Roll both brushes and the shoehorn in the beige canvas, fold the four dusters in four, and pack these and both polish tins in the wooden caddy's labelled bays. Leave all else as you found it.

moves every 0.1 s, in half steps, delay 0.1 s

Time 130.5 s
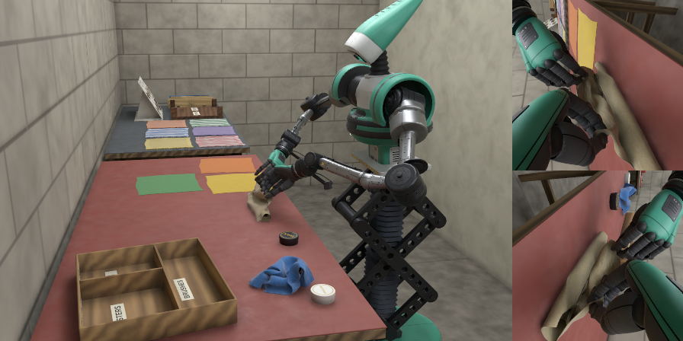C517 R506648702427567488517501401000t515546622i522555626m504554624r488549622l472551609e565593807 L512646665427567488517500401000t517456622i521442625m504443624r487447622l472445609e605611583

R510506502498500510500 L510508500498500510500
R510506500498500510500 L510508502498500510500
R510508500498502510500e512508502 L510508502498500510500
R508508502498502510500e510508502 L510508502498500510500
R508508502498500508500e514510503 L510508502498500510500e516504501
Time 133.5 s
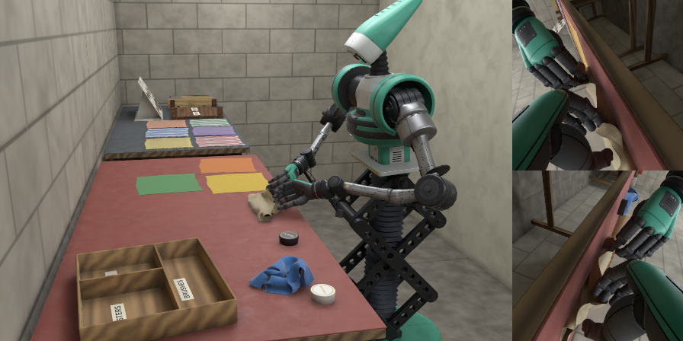C517 R514656705410541485516501401033t515523624i521571625m504571625r487571621l473573609e586605807 L521655665410540485517500401032t515477625i521430626m504429625r487429622l472427609e628618591

hold
R502498502t500497500i500503500m500503500r500503500l500503500 L502500498t500502500i500498500m500498500r500498500l500498500
R505496507t500492500i500509500m500509500r500509500l500508500 L507498497t500508500i500492500m500493500r500492500l500492500
R510494512t500486500i500514500m500514500r500514500l500514500 L511496494t500509500i500491500m500492500r500491500l500491500
R515490517t500484500i500515500m500515500r500515500l500515499 L518494489
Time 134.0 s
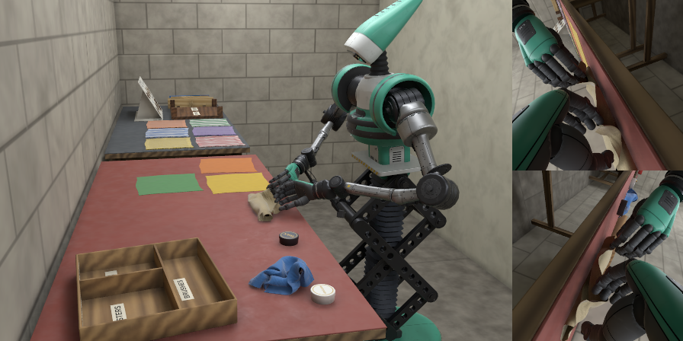C517 R515655707410541485517501401049t515515624i521579625m504579625r487580621l472581609e587603809 L522655663410540485517500401044t515483625i521423626m504423625r487423622l472420609e629617590

R516484522500502500500t500489500 L522490484
R511480517500508492500 L518486483501500494500
R502482511499514484500 L510484482502496490500
R495484505498516479500 L502484482503494484500
R495482505499516477500 L499484485504492480500
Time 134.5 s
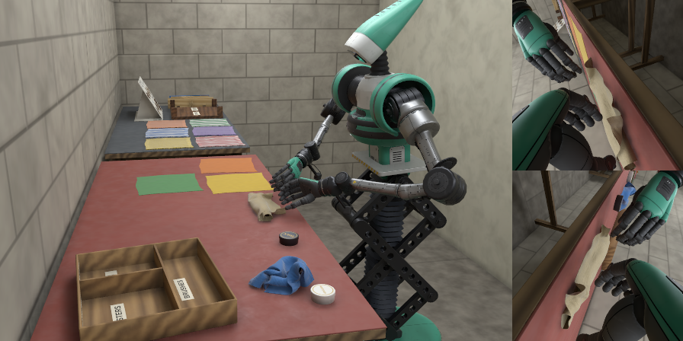C517 R517651711414550492508498400070t515504624i521589625m504589625r487589621l472591608e585597812 L526651659413547483519501402050t515486625i521420626m504421625r487420622l473418609e630611584

R495480505499516477500 L499482485506492479500
R495480505500516478500 L497480483506492479500
R493480503500518478500 L497480483504492478500
R489480502499518477500 L496480481504492478500
R487480502499516477500 L494480480506492479500
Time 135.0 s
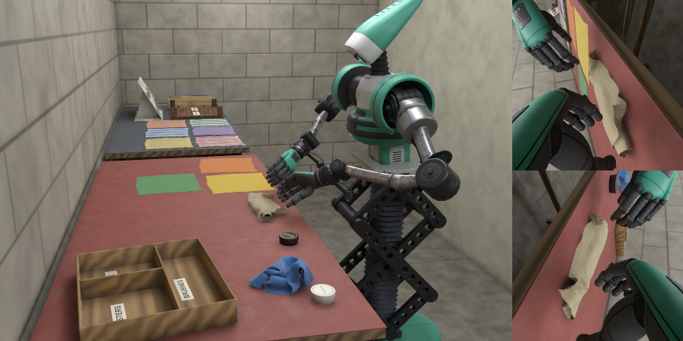C517 R516646713426567505491498400070t515504624i521589625m504589625r487590621l472591608e579594812 L526647654426564480526501404050t515486625i521420626m504421625r487420622l473418609e621603577

R487480502499516477500 L494478480506492481500
R487482502499518477500 L492478478504492480500
R488482500496518479500 L492478478506492479500
R488484500492518480500 L490480480508492479500
R486486499491518482500 L490480480508492479500
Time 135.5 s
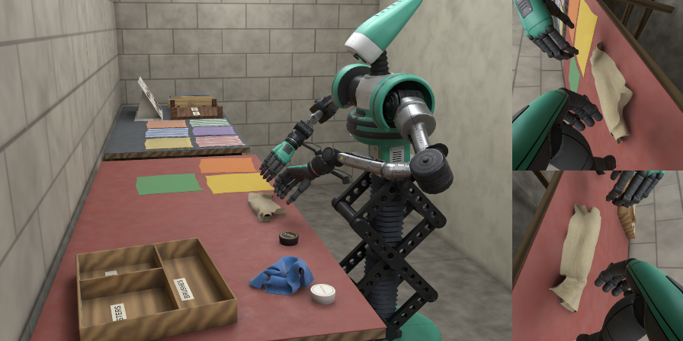C517 R513642713443581513475498403070t515504624i521589625m504589625r487590621l472591608e574596809 L524642648441578480533501406050t515486625i521420626m504421625r487420622l473418609e615596573

R486486499491520482500 L488480477508492479500
R484486499491520482500 L487480475508492481500
R484488499491520482500 L485480474510492482500
R482486498491518484500 L484480476510492480500
R482488496491518482500 L484480476508492479500
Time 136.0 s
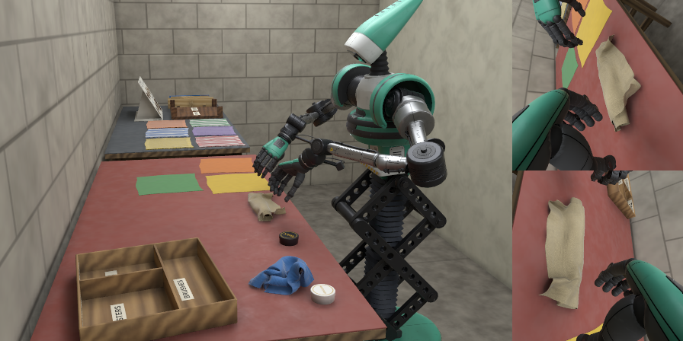C517 R509639713460590515457496410070t515504624i521589625m504589625r487590621l472591608e570599806 L521637642459589483540501408050t515486625i521420626m504421625r487420622l473418609e611592570

R482488498491520482500 L485480474508492479500
R482488498491520482500 L485480474510494482500
R484488499491518482500 L485480474510494482500
R484488499491518484500 L486482477508492481500
R484490497491518484500 L486482479508492481500
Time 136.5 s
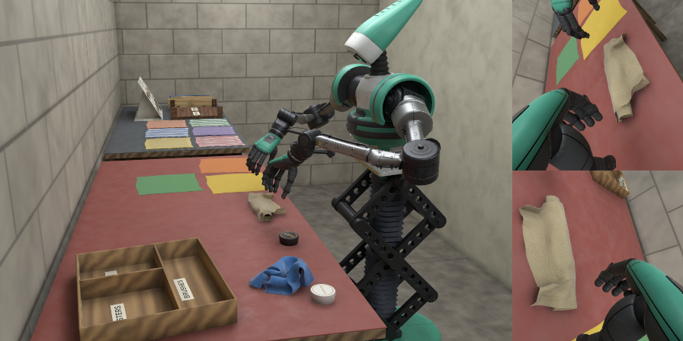C517 R505636712479597513441498419070t515504624i521589625m504589625r487590621l472591608e565603801 L518632636477597489546501411050t515486625i521420626m504421625r487420622l473418609e607591570

R488492500494514489500 L489486483507494485500
R492494500495508493500 L492490488504498491500
R496498499499504496500 L497494493
hold
hold
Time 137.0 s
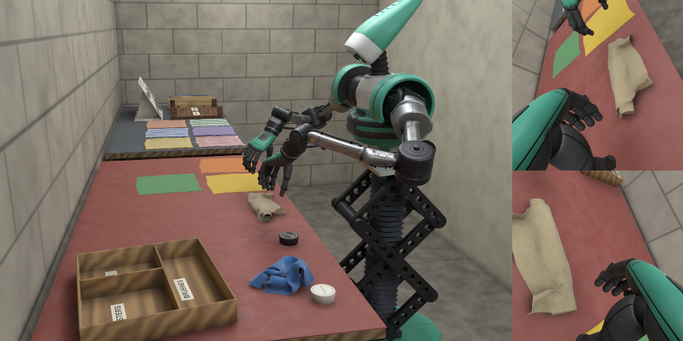C517 R504635712487598511435500424070t515504624i521589625m504589625r487590621l472591608e563604799 L516630633485598491548500412050t515486625i521420626m504421625r487420622l473418609e604591571

hold
R499500494498504500500t500498500i500502500m500502500r500502500l500502500
R498500487496510499500
R499502477496518499500t500499500
R500504469495522497500
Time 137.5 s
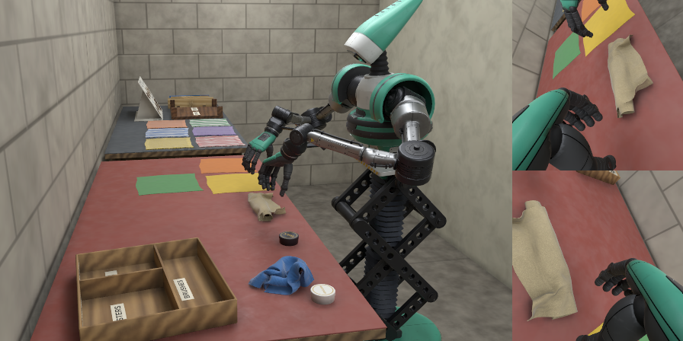C517 R503636709488599510429499429073t515503624i521591625m504591625r487591621l472593608e562607796 L516630633485598491548500412050t515486625i521420626m504421625r487420622l473418609e604591571

R499504465495526497500
R497506463495528497500
R498506461495526497500e481526453
R500504461495526497500
R499504463495528497500
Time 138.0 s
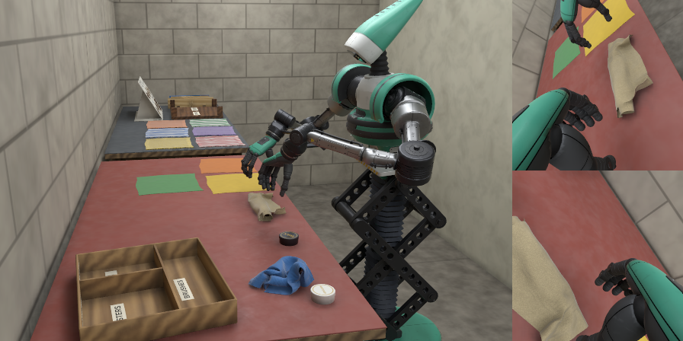C517 R503637699494600507414498449073t515503624i521591625m504591625r487591621l472593608e557615783 L516630633485598491548500412050t515486625i521420626m504421625r487420622l473418609e604591571

R499504463493528496500
R499506463493526496500
R499506465495526497500
R498506471495528497500
R499508473495526497500
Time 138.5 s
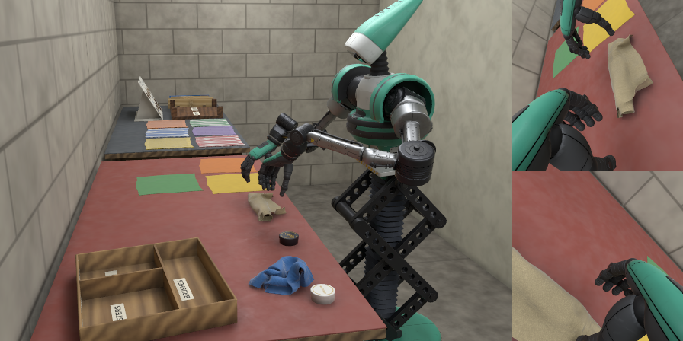C517 R503639689498600502404499474073t515503624i521591625m504591625r487591621l472593608e555621770 L516630633485598491548500412050t515486625i521420626m504421625r487420622l473418609e604591571

R500514469496520497500
R501522465498512498500
R502530468498506500500
R504536472
R504532480
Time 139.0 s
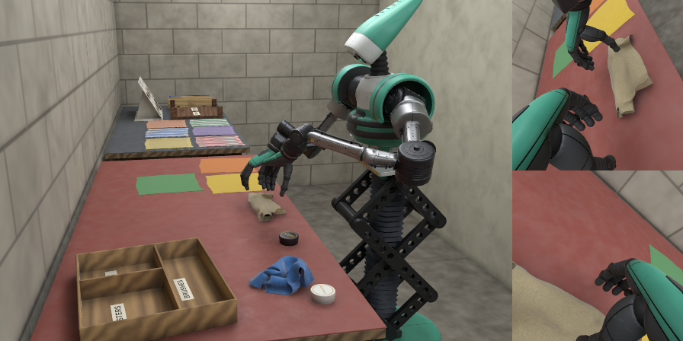C517 R503646680500600500401500484073t515503624i521591625m504591625r487591621l472593608e556624761 L516630633485598491548500412050t515486625i521420626m504421625r487420622l473418609e604591571

R502522488
R501512494
hold
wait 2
R500500500
R500506500
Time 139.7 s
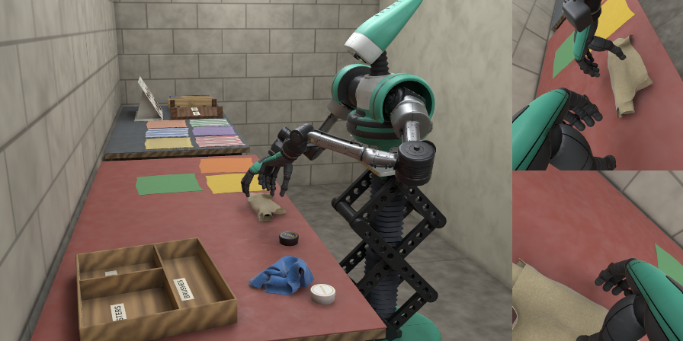C517 R504649679500600500401500484073t515503624i521591625m504591625r487591621l472593608e557624760 L516630633485598491548500412050t515486625i521420626m504421625r487420622l473418609e604591571

R500510500
R500510500
R500510500
R502510500
R502510500
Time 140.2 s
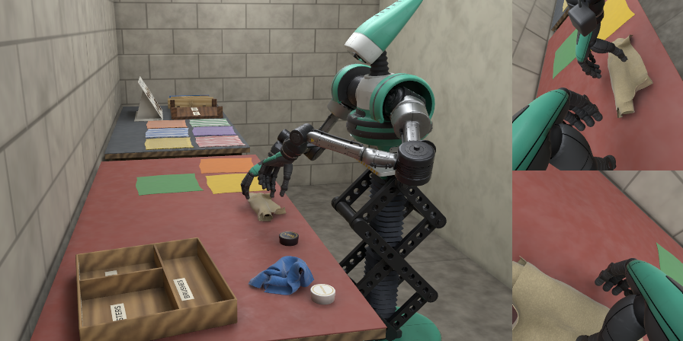C517 R503652679500600500401500484073t515503624i521591625m504591625r487591621l472593608e558625760 L516630633485598491548500412050t515486625i521420626m504421625r487420622l473418609e604591571

R500510500
R500510500
R500510500
R500510502500498500500
R500508502
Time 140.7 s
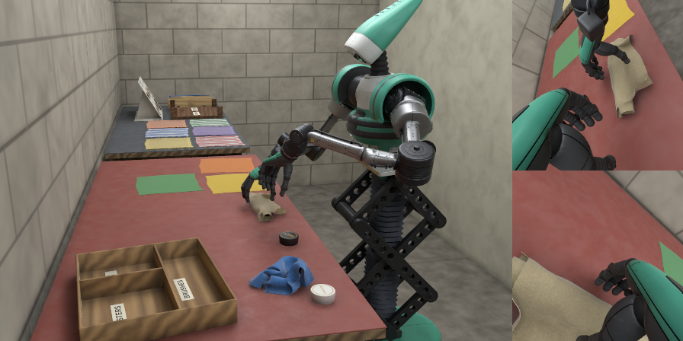C517 R504654679500600500401500484073t515503624i521591625m504591625r487591621l472593608e559625761 L516630633485598491548500412050t515486625i521420626m504421625r487420622l473418609e604591571

R500508500
R500510500
R502510500
R502510500e497496504
R500510500
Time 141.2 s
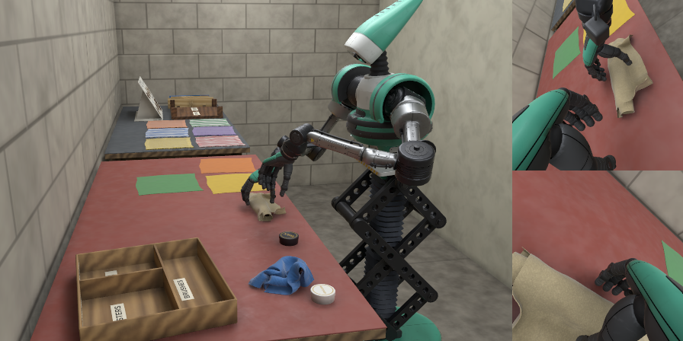C517 R504657679500600500401500483073t515503624i521591625m504591625r487591621l472593608e559625762 L516630633485598491548500412050t515486625i521420626m504421625r487420622l473418609e604591571

R500510500
R500510500
R500510500
R500508500
hold
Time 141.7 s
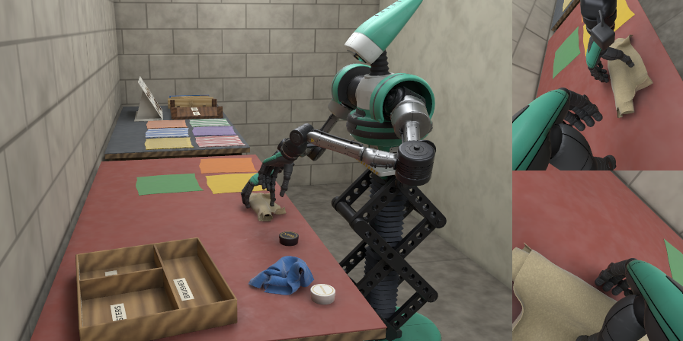C517 R504660679500600500401500483073t515503624i521591625m504591625r487591621l472593608e559626762 L516630633485598491548500412050t515486625i521420626m504421625r487420622l473418609e604591571

hold
hold
Rt500503500i500498500m500499500r501495500l500495501
Rt500507500i500496500m500498500r501493500l500494501
Rt500502500i500498500m500499500r500496500l500497501
Rm500499500r500502500l500501500
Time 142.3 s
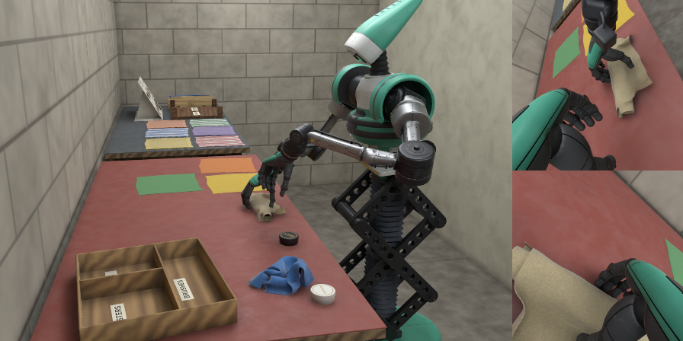C517 R504660679500600500401500483067t515507624i521588625m504589625r488586621l472588609e559626762 L516630633485598491548500412050t515486625i521420626m504421625r487420622l473418609e604591571

Rt500501500i500499500r500499500l500499500
Rt500506500i500496500m500498500r500496500l500496500
Rt500502500i500498500r500499500l501500500
Rt500503500i500497500r500497500l500498500
Rt500507500i500495500m500497500r500496500l500496500
Rt500501500i500498500m500496500r500499500l500499500
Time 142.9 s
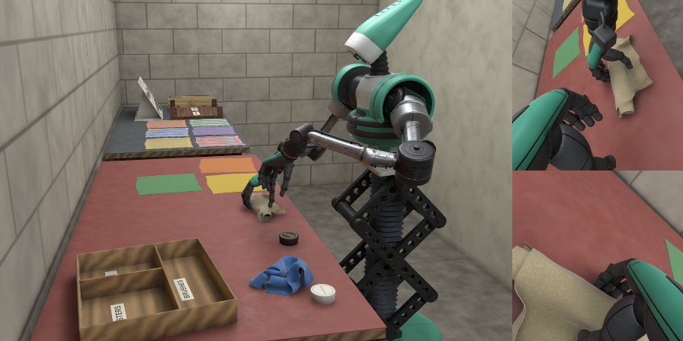C517 R504660679500600500401500483059t515511624i521584625m504587625r488583621l472584609e559626762 L516630633485598491548500412050t515486625i521420626m504421625r487420622l473418609e604591571

Rt500504500i500497500m500498500r500497500l500497500
Rt501508499i500495500m500497500r500496500l500496500
Rt501513499i500492500m500496500
Rt501512498i500493499m500495499r500496500l500497500
Rt500510498i500493499m500494499r500495500l500496500
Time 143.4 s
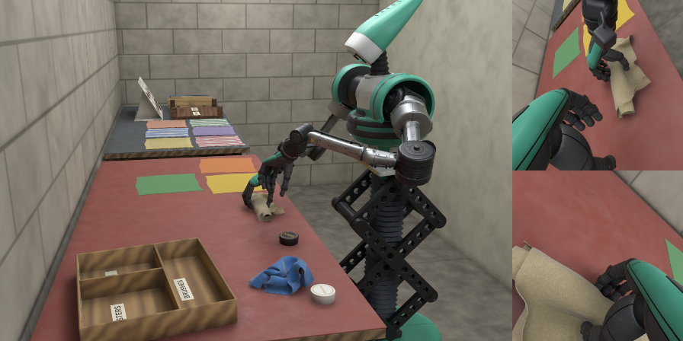C517 R504660679500600500401500483042t516522624i521577625m504581625r488578621l472580609e559626762 L516630633485598491548500412050t515486625i521420626m504421625r487420622l473418609e604591571

Rt500505500r500494500l500495500
Rt500508499i500493500m500497500
Rt500509499m500497500l500497500
R502500500t500511498i500492499m500497500r500496500
Rt500512498m500497500l500498500
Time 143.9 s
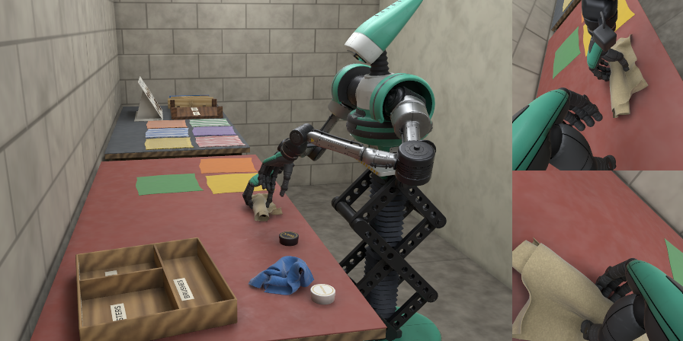C517 R504660679500600500401500483040t516521624i521575625m504576625r488575622l472574609e559626762 L516630633485598491548500412050t515486625i521420626m504421625r487420622l473418609e604591571

Ri500492499m500497500r500496500
Rr500496500
Rt500513498r500496500l500499500
Ri500491499
Rm500497499r500496499l500499500
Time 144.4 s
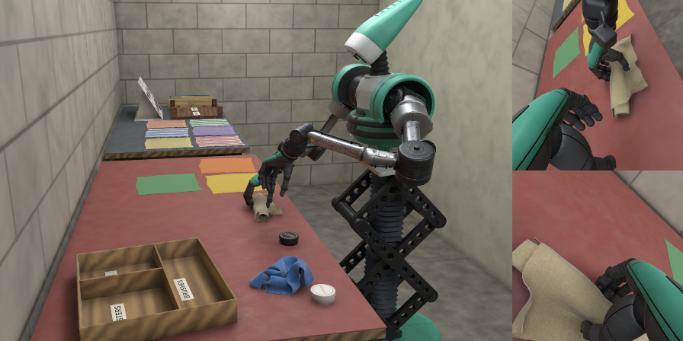C517 R504660679500600500401500483039t516521624i521575626m504575625r487574622l472572609e560626762 L516630633485598491548500412050t515486625i521420626m504421625r487420622l473418609e604591571

Rt500514497l500499500
hold
Rr500497499
hold
Rr501498500
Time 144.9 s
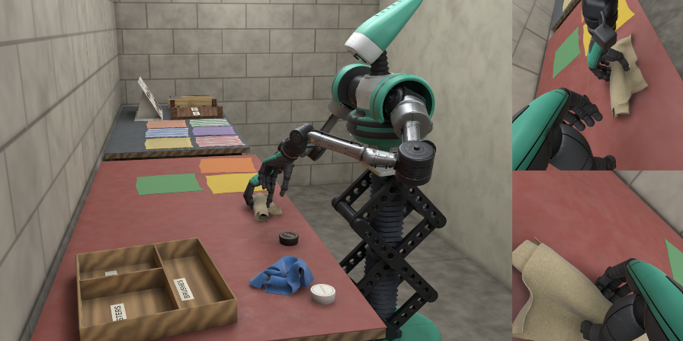C517 R504660679500600500401500483039t516521624i521575626m504575625r487573622l472571609e560626762 L516630633485598491548500412050t515486625i521420626m504421625r487420622l473418609e604591571

hold
Ri499491498l500499500
hold
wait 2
R500496500
R498492500
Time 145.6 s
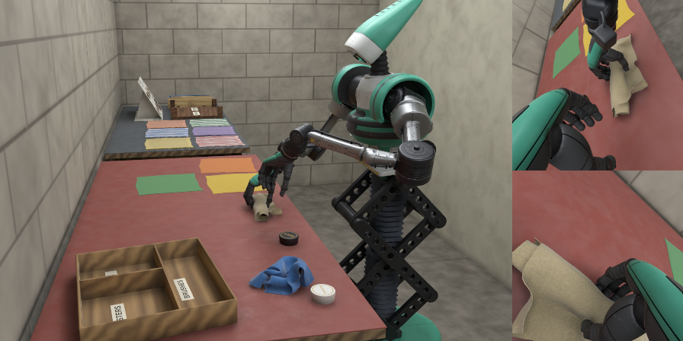C517 R504660679500600500401500483037t516522624i521574625m504574625r488573622l472571609e559626762 L516630633485598491548500412050t515486625i521420626m504421625r487420622l473418609e604591571

R498486500500500502500
R500480500499500504500
R500476502501500504500
R498476500501502504500
R494476499499502504500
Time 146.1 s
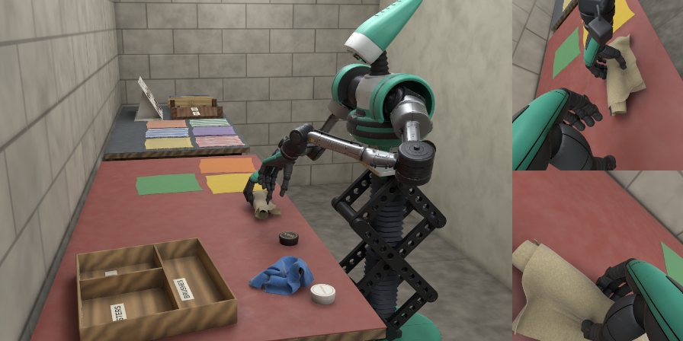C517 R503656679498600500401498483037t516522624i521574625m504574625r488573622l472571609e559625762 L516630633485598491548500412050t515486625i521420626m504421625r487420622l473418609e604591571

R494478499499500506500
R494480499498500510500
R492482498497500516500
R492484498496500520500
R490486498498500520500
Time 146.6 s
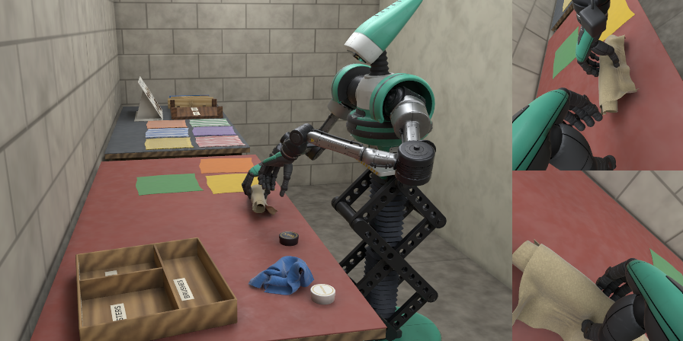C517 R501650678488599498402487484037t515522624i520574625m504574625r488573622l472571609e559625763 L516630633485598491548500412050t515486625i521420626m504421625r487420622l473418609e604591571

R488486498498500520500
R486488499496500522500
R486492499496500522500
R486492497496500520500m500498500r500498499
R486494497496500520500t500505499i500497500m500497500r500498499l500498500
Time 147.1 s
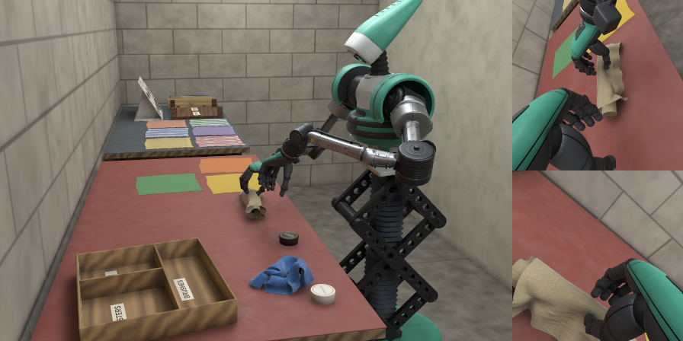C517 R497647678468595495406468485021t516533622i520566624m504573624r488571622l472571609e560625765 L516630633485598491548500412050t515486625i521420626m504421625r487420622l473418609e604591571

R484496497498500520500t500503500e500498510
R488498498499500516500t499495503i501500502m500498501r499496501l501495500e498496508
R494498501498500510500t499495503i501499501m500497501l501495500
Rt499497502i501498501m500497501r500496500l500495500
R500500500t500502500i500495500m500495500r500494500l500495500
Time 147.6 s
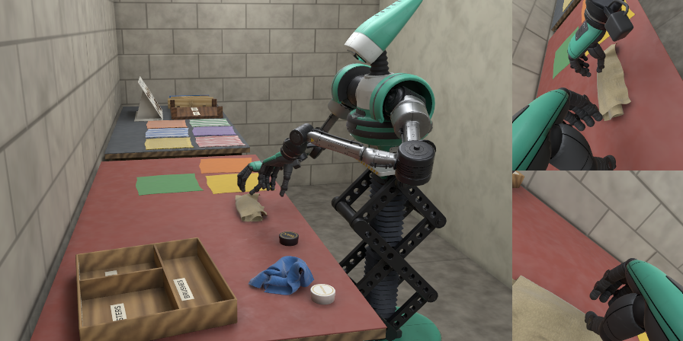C517 R493646677456589493412455486020t515531624i521564625m504569625r487567622l473565609e560625766 L516630633485598491548500412050t515486625i521420626m504421625r487420622l473418609e604591571

Rt500504500i500495500m500495500r500494500l500495500
R500500500i500495500m500495500r500495500l500495500
Rt500503500i500495500m500495500r500494500l500495500
Rt500504500i500495500m500495500r500494500l500495500
Ri500494500m500495500r500494500l500495500
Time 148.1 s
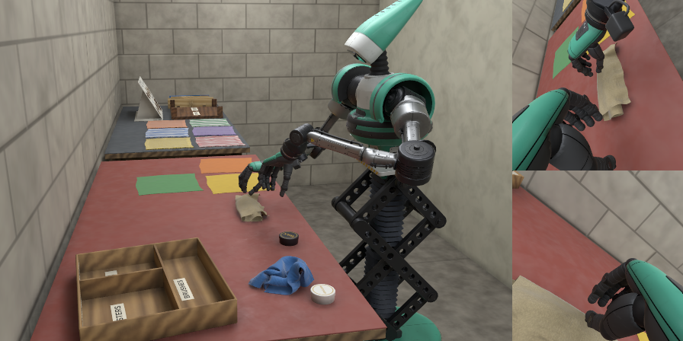C517 R493646677456589493412455486009t515535624i521557626m504561625r487558622l472557609e560625766 L516630633485598491548500412050t515486625i521420626m504421625r487420622l473418609e604591571

Rt500504500i500494500m500495500r500494500
Rt500504500m500495500
R502498500500500498500t500495500i500509500m500503500r500507500l501506500
R506500501501500494500t500490500i500513499m500509500l500510500
R512500500502500490500i500514501r501508499
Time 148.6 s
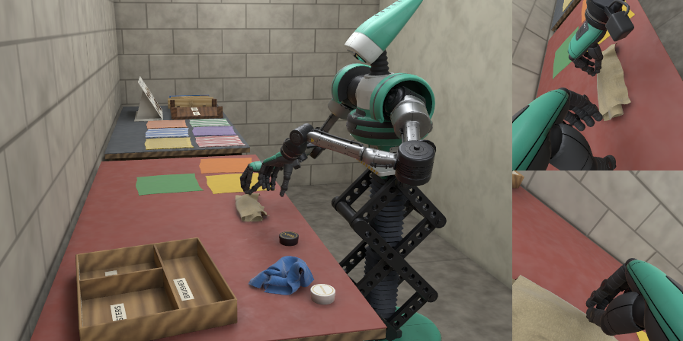C517 R494646677457590493411456485004t515537624i521555626m504557625r487556622l473557609e560625766 L516630633485598491548500412050t515486625i521420626m504421625r487420622l473418609e604591571

R518502502503500484500i500506500r500507500l500507500
R522504502502500478500l500505500
R524504503503500476500
R524502503505500475500
R524502503505500475500
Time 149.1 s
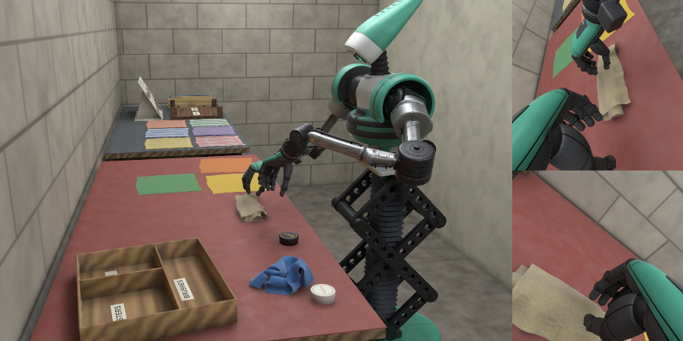C517 R500648678474596496405473485020t515530624i521564626m504565625r487565622l472567609e560625764 L516630633485598491548500412050t515486625i521420626m504421625r487420622l473418609e604591571

R524504503503500476500
R524506503503500474500
R520504502505500475500
R516506501505500475500e489496485
R512512500504500478500
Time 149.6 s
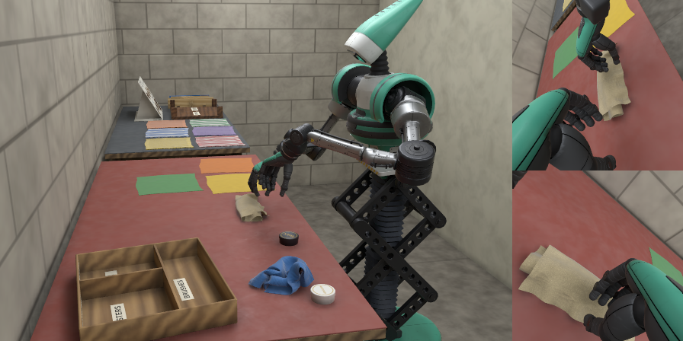C517 R507649679497600500401497484020t515529624i521564626m504565625r487565622l472567609e558625761 L516630633485598491548500412050t515486625i521420626m504421625r487420622l473418609e604591571

R512522500
R510532502501500496500
R504536501
R500532500
R498524500
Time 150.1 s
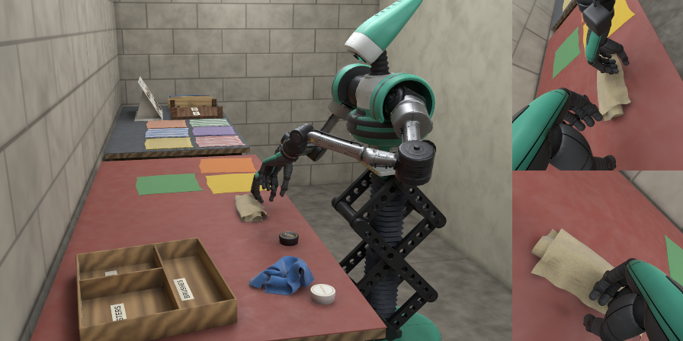C517 R509656679505600501401505484020t515529624i521564626m504565625r487565622l472567609e560626761 L516630633485598491548500412050t515486625i521420626m504421625r487420622l473418609e604591571

R498514500
hold
hold
hold
R500500500
R500502500
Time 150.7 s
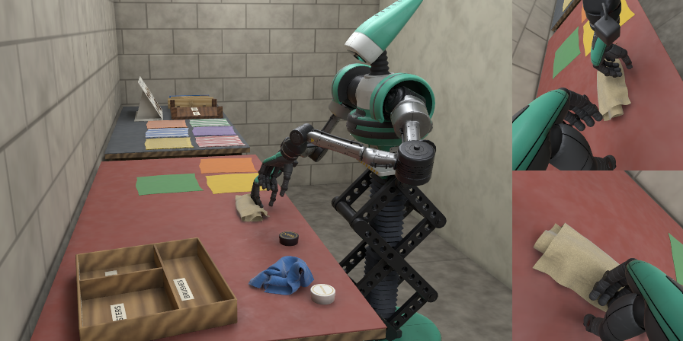C517 R509659679505600501401505484020t515529624i521564626m504565625r487565622l472567609e561626761 L516630633485598491548500412050t515486625i521420626m504421625r487420622l473418609e604591571

R500504500
hold
R502502500
R502504500
hold
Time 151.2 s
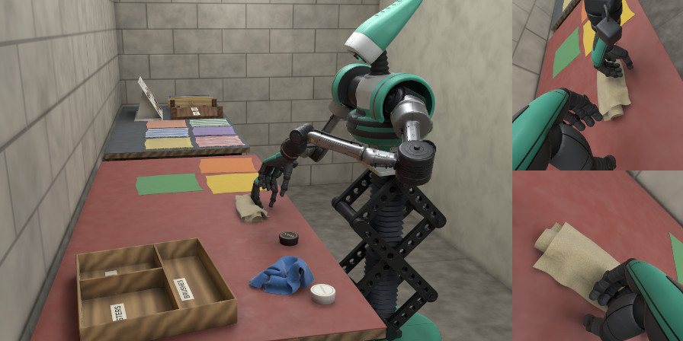C517 R509660679505600501401505484020t515529624i521564626m504565625r487565622l472567609e561627761 L516630633485598491548500412050t515486625i521420626m504421625r487420622l473418609e604591571

R500504502
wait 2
R502504500i499501500
hold
R506504501
R510504500i500501500
R514502501
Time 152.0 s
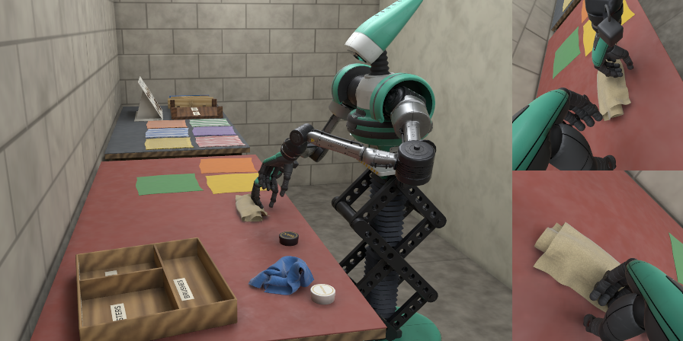C517 R510660679505600501401505484020t515529624i520564625m504564625r487565622l472567609e562627761 L516630633485598491548500412050t515486625i521420626m504421625r487420622l473418609e604591571

R516504499m501500500
R516504499
R516502499
R516502499i501500500
R516502499
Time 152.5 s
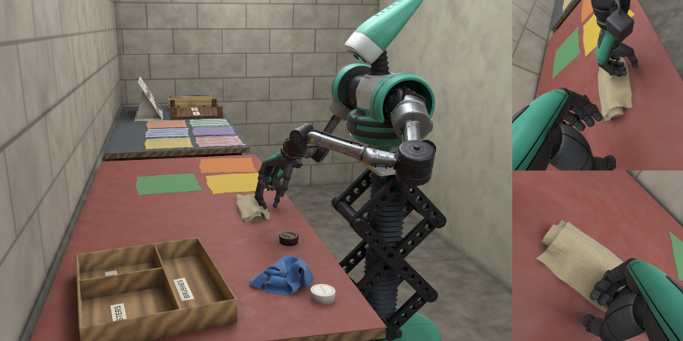C517 R513660679505600501401505484021t515529624i521565625m505564625r487565622l472567609e563628762 L516630633485598491548500412050t515486625i521420626m504421625r487420622l473418609e604591571

R516504499m499500500
R516502499
R518502500
R516502499
R516502499
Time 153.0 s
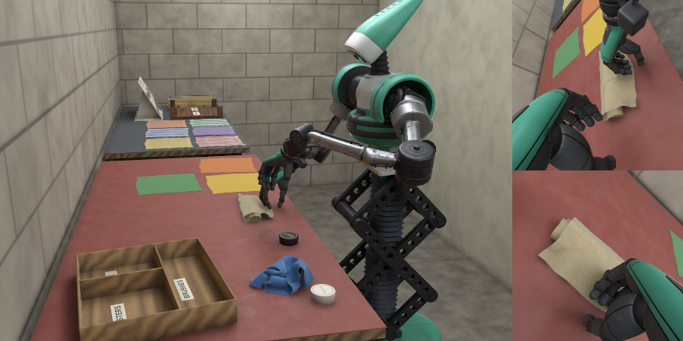C517 R518660678505600501401505484021t515529624i521565625m504564625r487565622l472567609e565628762 L516630633485598491548500412050t515486625i521420626m504421625r487420622l473418609e604591571

R516504499
R516502499i499499500
R516502499
R516504499
R512504500
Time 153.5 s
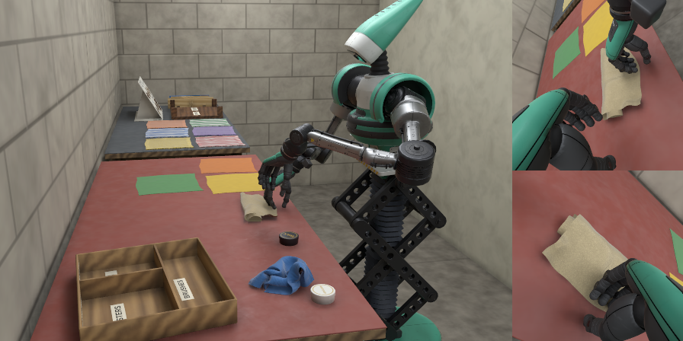C517 R522660678505600501401505484020t515529624i521564625m504564625r487565622l472567609e567629762 L516630633485598491548500412050t515486625i521420626m504421625r487420622l473418609e604591571

R510502500
hold
Ri501500500
Rm501499500
hold
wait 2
